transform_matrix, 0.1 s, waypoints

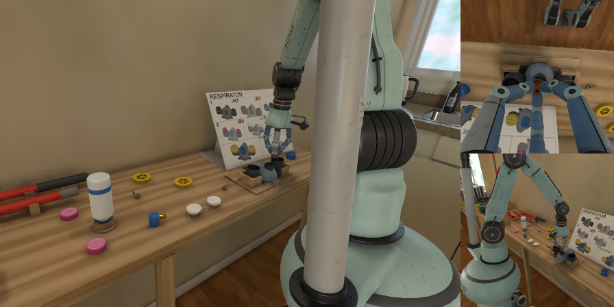R 303 -177 117, 0 0 -100, 42 91 0, 9, tips 0 -13 146, 11 6 145, -10 6 145. Base. Camera -208 497 438, 68 -62 -38, -65 -76 8
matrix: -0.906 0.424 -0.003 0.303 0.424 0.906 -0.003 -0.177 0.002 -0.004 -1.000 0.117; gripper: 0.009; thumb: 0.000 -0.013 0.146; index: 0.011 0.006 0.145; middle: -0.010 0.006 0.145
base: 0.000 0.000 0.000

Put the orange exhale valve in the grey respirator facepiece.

matrix: -0.903 0.430 -0.002 0.303 0.430 0.903 0.003 -0.167 0.003 0.002 -1.000 0.117; gripper: 0.000; thumb: 0.000 -0.010 0.145; index: 0.007 0.004 0.143; middle: -0.007 0.004 0.143
base: 0.000 0.000 -0.001
